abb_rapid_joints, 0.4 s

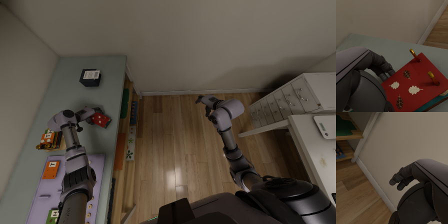R joints -7 17 133 18 -87 5, 410 -300 146, 0 0 -100, 99 15 0, 88, tips 15 -4 125, 25 98 125, 5 99 125, -11 40 66, -27 37 59. L joints 30 22 65 49 -73 -55, 592 386 38, 1 1 -100, -73 68 0, 70, tips 15 -4 125, 24 -89 125, 5 -90 125, -12 -43 55, -28 -40 51. Torso joints 557. Base. Head -17 69. Camera 213 -16 784, 35 -11 -93, -29 -96 0
T_ROB_R: MoveAbsJ [-7.1,17.5,133.1,17.6,-87.1,4.7], vmax, fine, tool0;
T_ROB_R: g_MoveTo 87.7;
T_ROB_R: Set_thumb [14.9,-4.4,124.9];
T_ROB_R: Set_index [25.2,98.1,125.5];
T_ROB_R: Set_middle [5.0,98.5,125.1];
T_ROB_R: Set_ring [-11.3,40.4,66.1];
T_ROB_R: Set_little [-27.0,37.4,59.1];
T_ROB_L: MoveAbsJ [30.0,22.1,64.7,48.7,-73.4,-55.4], vmax, fine, tool0;
T_ROB_L: g_MoveTo 70.4;
T_ROB_L: Set_thumb [15.3,-4.2,124.7];
T_ROB_L: Set_index [24.4,-89.5,125.4];
T_ROB_L: Set_middle [5.0,-89.7,125.4];
T_ROB_L: Set_ring [-11.8,-43.2,55.3];
T_ROB_L: Set_little [-27.8,-40.3,50.9];
Set_torso [557.2];
Set_base [0.0,0.0,0.0];
Set_head [-17.1,68.8];

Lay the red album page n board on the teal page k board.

T_ROB_R: g_MoveTo 87.9;
T_ROB_R: Set_thumb [15.1,-4.1,125.0];
T_ROB_R: Set_index [25.6,97.6,125.4];
T_ROB_R: Set_middle [5.0,98.7,125.1];
T_ROB_R: Set_ring [-11.4,40.4,66.2];
T_ROB_R: Set_little [-27.3,37.3,59.2];
T_ROB_L: MoveAbsJ [30.4,21.6,62.6,48.5,-72.1,-56.8], vmax, fine, tool0;
T_ROB_L: g_MoveTo 55.7;
T_ROB_L: Set_thumb [15.9,-17.2,124.7];
T_ROB_L: Set_index [23.4,-82.0,125.7];
T_ROB_L: Set_middle [5.0,-83.3,125.1];
T_ROB_L: Set_ring [-11.7,-43.2,55.3];
T_ROB_L: Set_little [-27.6,-40.4,50.9];
Set_head [-17.0,68.8];
